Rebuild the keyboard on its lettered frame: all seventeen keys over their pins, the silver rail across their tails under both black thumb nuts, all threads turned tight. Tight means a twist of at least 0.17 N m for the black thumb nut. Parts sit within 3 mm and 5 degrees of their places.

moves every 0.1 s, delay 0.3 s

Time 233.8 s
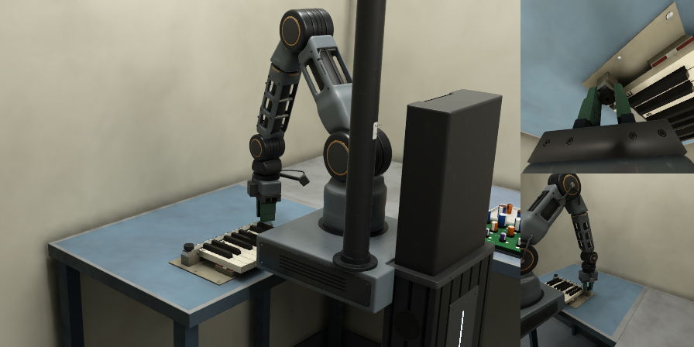C518 R505670697501600500520500402024e526543670

R501500500500521500500
R501500500500523499500
R501500500500536500500
R501500500500551500500
R501500500499559500500
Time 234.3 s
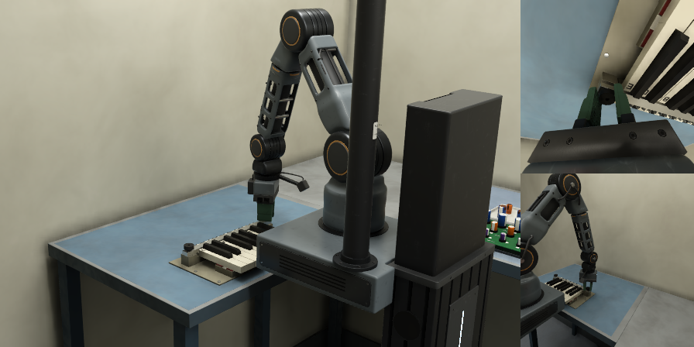C518 R505670697500600500479500402024e526543670

R501500500499561500500
R501500500500562500500
R501500500500561500500
R500500500500562500500
R500500500500561500500
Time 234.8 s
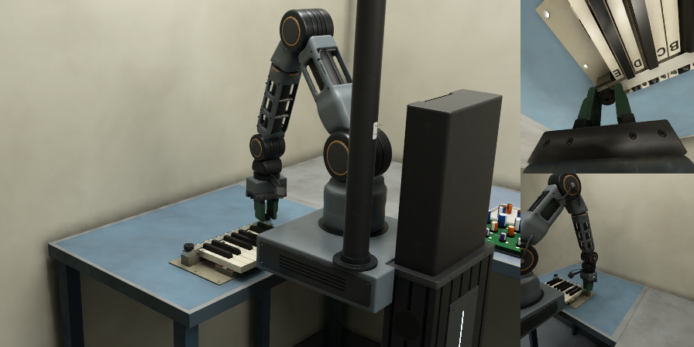C518 R505670697500600500408500460024e526543670

R500500500500561500500
R500500500500561500500
R500500500500562501500
R500500500500562501500
R500500500500562500500
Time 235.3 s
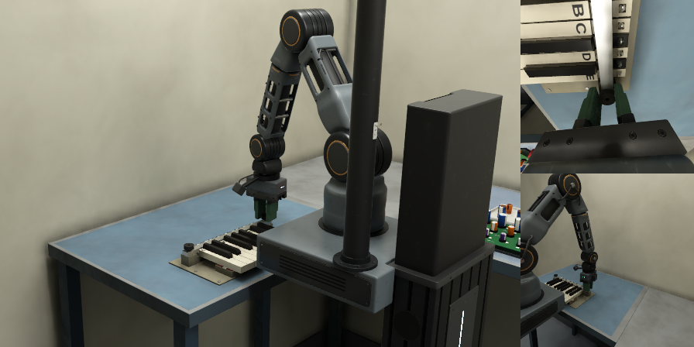C518 R505670697501600500424501565024e526543670

R500500500500561500500
R500500500500561500500
R500500500500557500500
R500500500500536500500
R500500500500514500500
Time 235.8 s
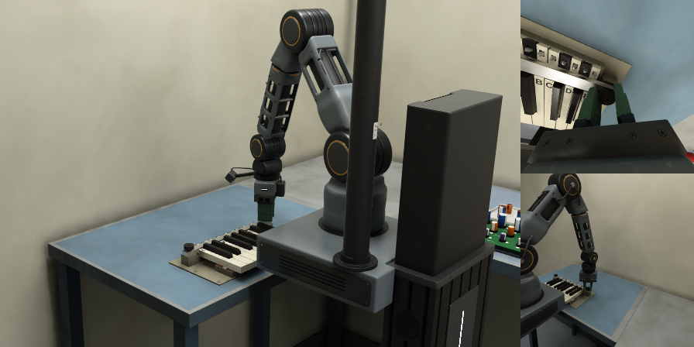C518 R505670697500600500525500597024e526543670

hold
hold
R500500500500499500510
R500500500500498500508
R500500500500493500500
R500500500500484500500
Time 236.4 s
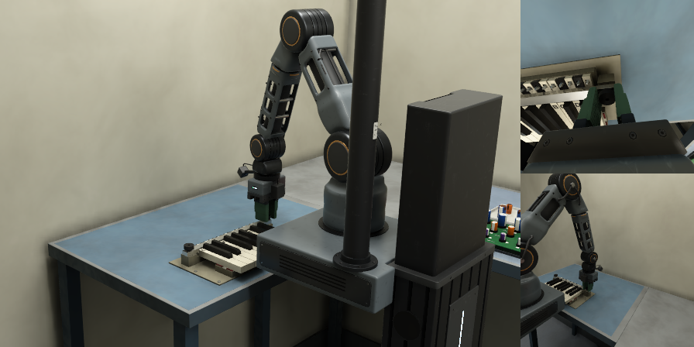C518 R505670697500600500563500577024e526543670

R500500500500467500500
R500500500500452500500
R500499500500445500500
R500499500500444500500
R500500500500443500500
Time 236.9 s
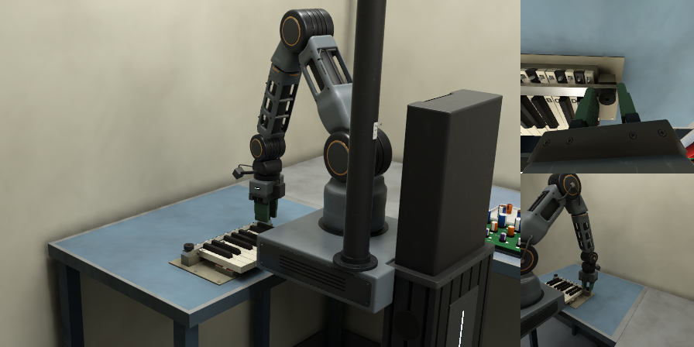C518 R505670697500600500541500591032e526543670

R500500500500444500500
R500500500500443500500
R500500500500443500500
R500500500500444500500
R500500501500444500500
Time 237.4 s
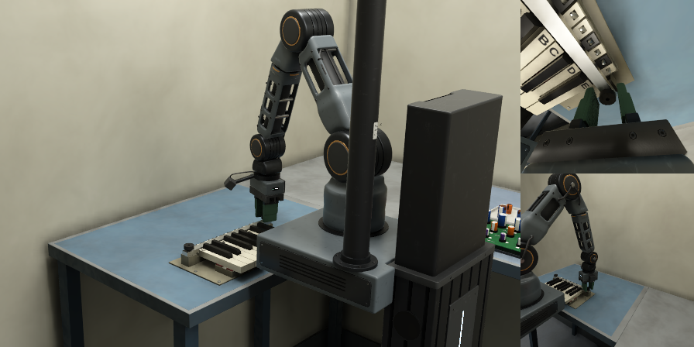C518 R505670697500600500445500583032e526543670

R500500501501443500500
R500500500500443500500
R500500499500443500500
R500500500500443500500
R500500500500443500500
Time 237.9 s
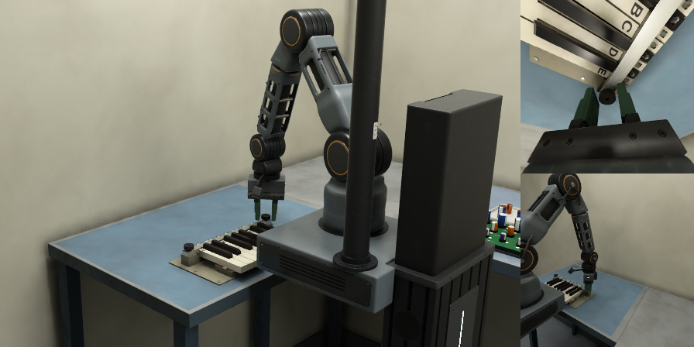C518 R505670698500600500400500495032e526543670

R500500500500443500500
R500500500500444500500
R501500500501443500500
R500500500501443500500
R500500500500443499500
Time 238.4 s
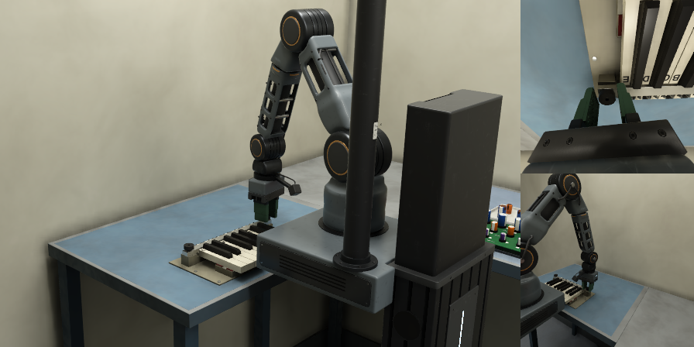C518 R505670697500600500453500412032e526543670

R500500500500443499500
R500500500500443500500
R500500500500443500500
R500500500500444500500
R500500500500443500500
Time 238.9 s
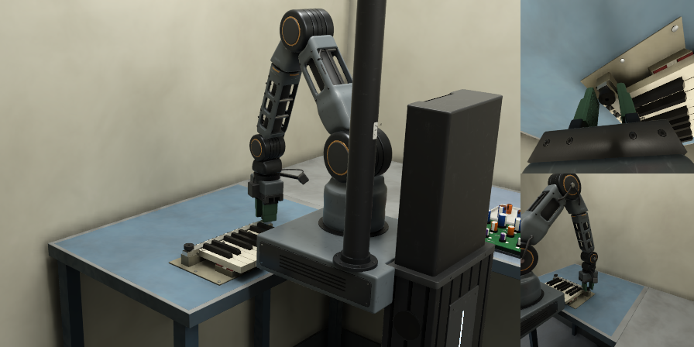C518 R505670697501600500552500414032e526543670

R500500500500447500486
R500500500500466500500
R500500500500489500500
R500500500500507500500
R500500500500519500500
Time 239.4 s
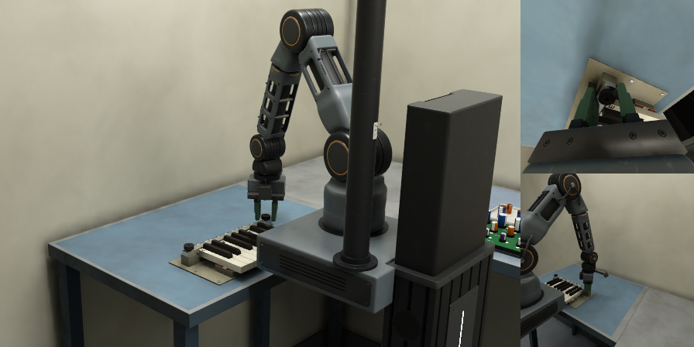C518 R505670697500600500600500499032e526543670

R500500500500534500500
R500500500500548500500
R500500500500555500500
R501500500500556500500
R501500500500557500500
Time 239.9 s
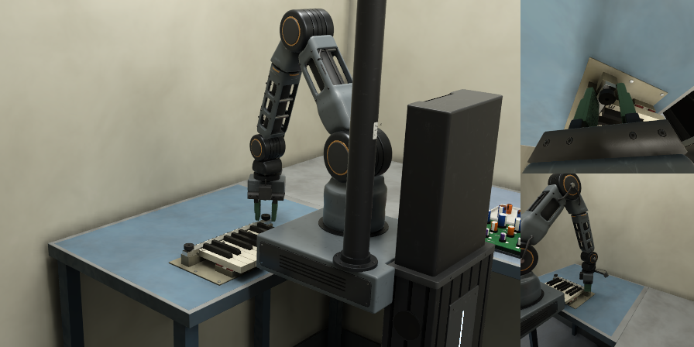C518 R505670697500600500598500482029e526543670

R501500500500557500493
R501500500500557500504
R501500500500557500500
R501500500500557500500
R501500500500557500500
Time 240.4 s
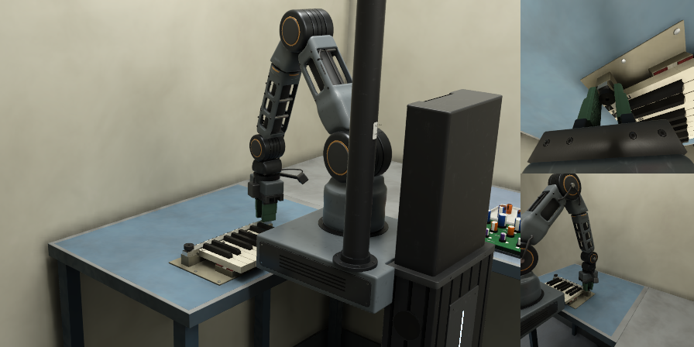C518 R505670697500600500537500407024e526543670

R501500500500556500500
R501500500500557500500
R501500500500557500500
R501500500500557500500
R500500500500556500500
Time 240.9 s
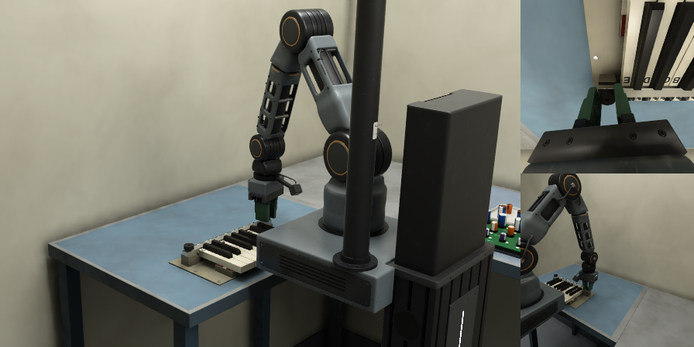C518 R505670697500600500439500421024e526543670

R500500500500557500500
R500500500500557500500
R500500500500556500500
R500500500500556500500
R500500500500557500500
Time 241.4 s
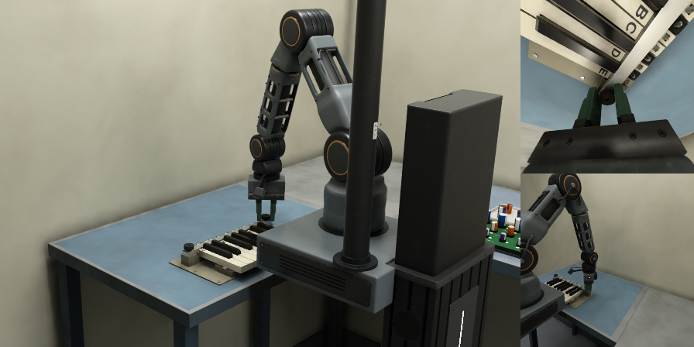C518 R505671697500600500401500511024e526543670

R500500500500557500500
R500500500500556500500
R500499500500556500500
R500499500500557500500
R500499500500557500500
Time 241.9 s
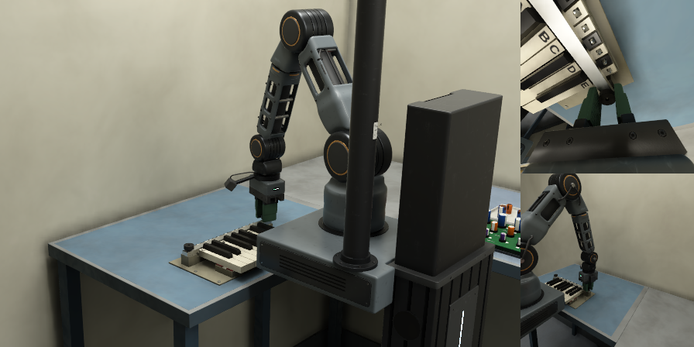C518 R505671697500600500450500586024e526543670

R500499500500554500500
R500499500500534500500
hold
hold
hold
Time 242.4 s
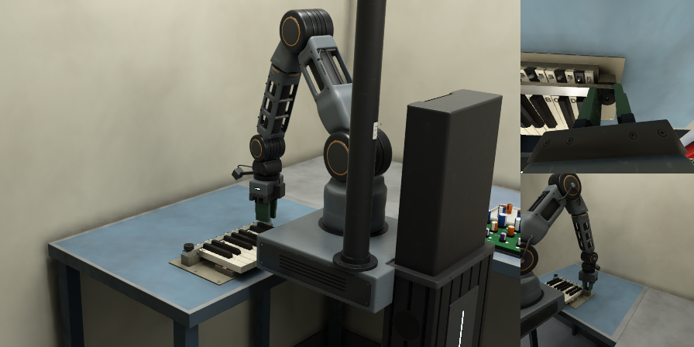C518 R505671697500600500555500584024e526543670

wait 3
R500498500
hold
hold
R500498500500500500510
R500498500500498500508
R500498500500492500500
R500498500500484500500
R501500500500468500500
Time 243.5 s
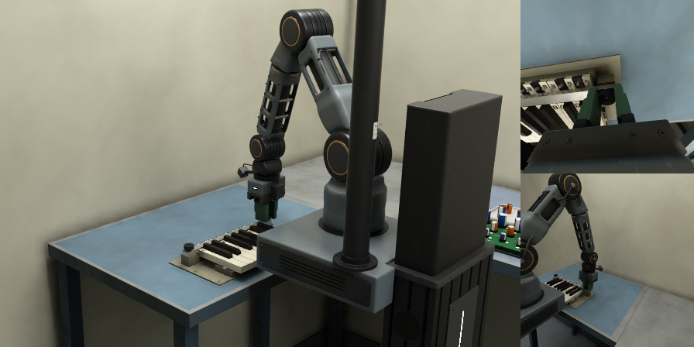C518 R505671697500600500564500577024e526543670

R500501500500453500500
R500500500500445500500
R500500500500443500500
R500500500500444500500
R500500500500443500500
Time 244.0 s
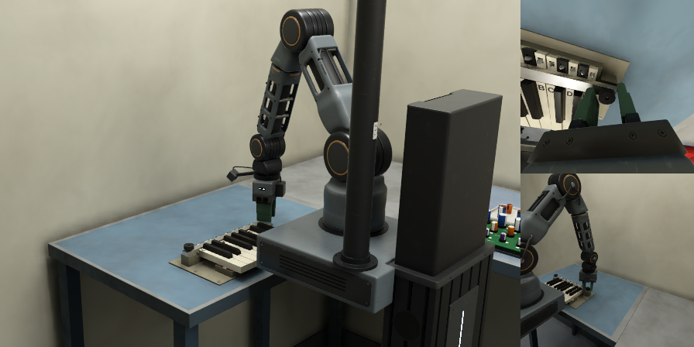C518 R505670697500600500514500599032e526543670

R500500500500443500500
R500500500500443500500
R500500500500443500500
R500500500500443500500
R500500500500443500500
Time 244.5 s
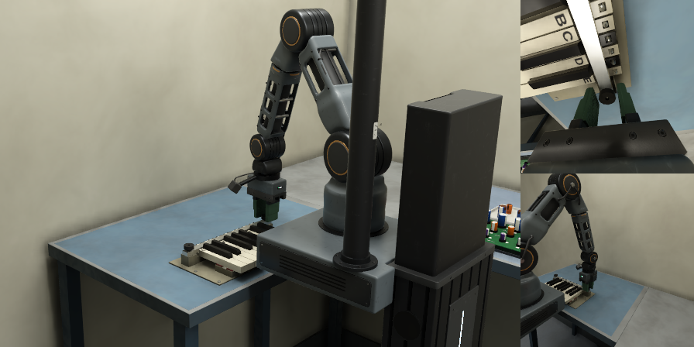C518 R505670697500600500422500563032e526543670

R500500500500444500500
R500500500500443500500
R500500500500443500500
R500500500500443500500
R500500500501443500500
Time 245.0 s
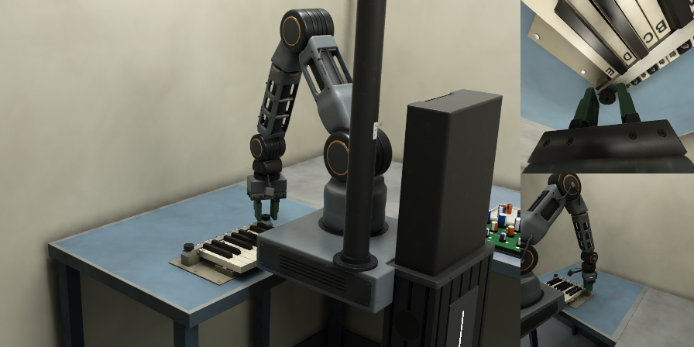C518 R505670697500600500406500466032e526543670

R500500500501443500500
R500499500500444499500
R500499500500444499500
R500500500500443500500
R501500500500443500500
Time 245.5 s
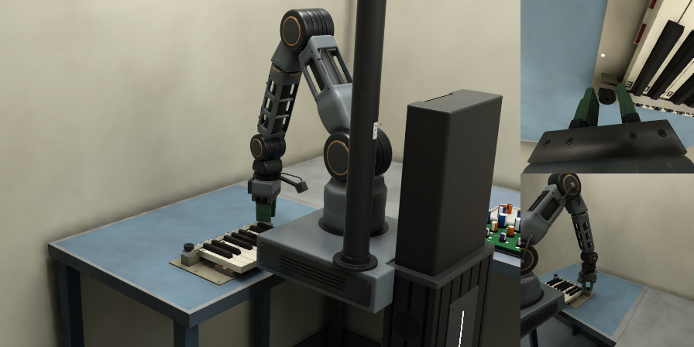C518 R505670697500600500481500402032e526543670

R501500500500444500500
R500500500500443500500
R500500500500443500500
R500500500500443500500
R500500500500447500486
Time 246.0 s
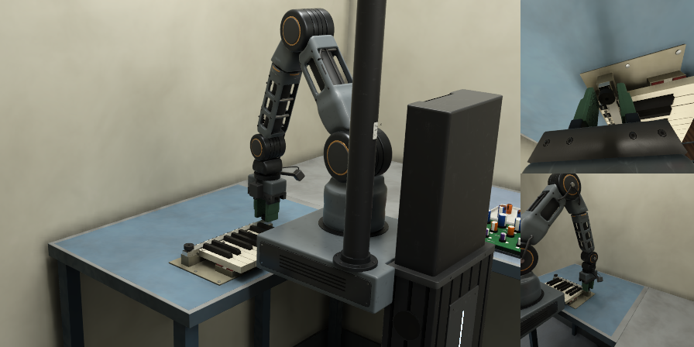C518 R505670697500600500575500433032e526543670

R500501500500466500500
R500501500500489500500
R500500500500507500500
R500499500500519500500
R500499500500537500500
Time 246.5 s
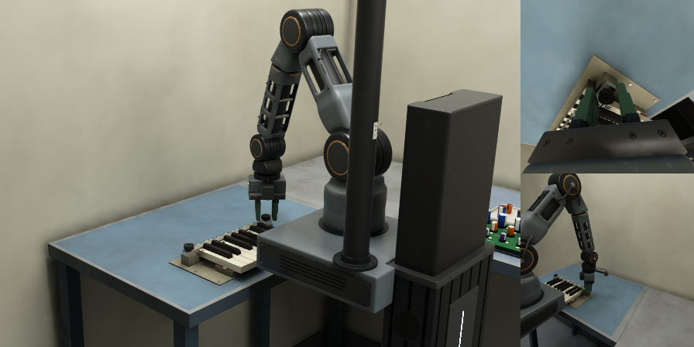C518 R505670697500600500600500508029e526543670

R500499500500552500500
R500499500500560500493
R500499500500561500504
R500499500500562500500
R500499500500559500500
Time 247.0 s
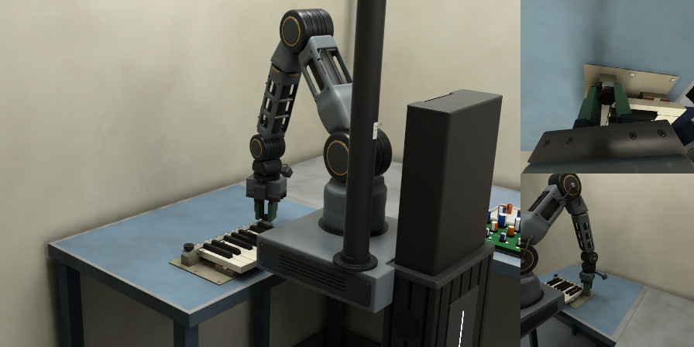C518 R505670697500600500587500451024e526543670

R501499500500545500500
R501499500500529500500
R501499500500522500500
R500499500500521500500
R500499500500520500500
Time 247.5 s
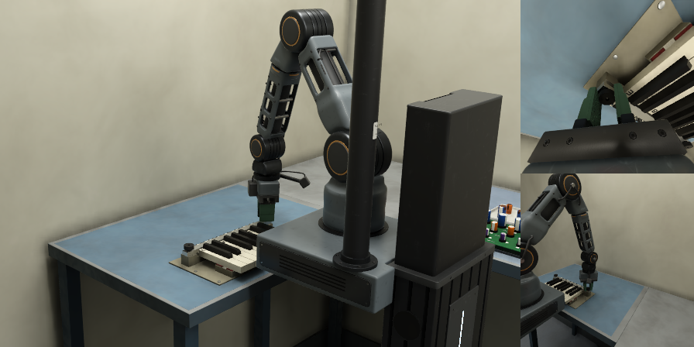C518 R505671697500600500510500401024e526543670

R500499500500523500500
R500499500500536500500
R501499500500552500500
R501499500500560500500
R501499500500561500500
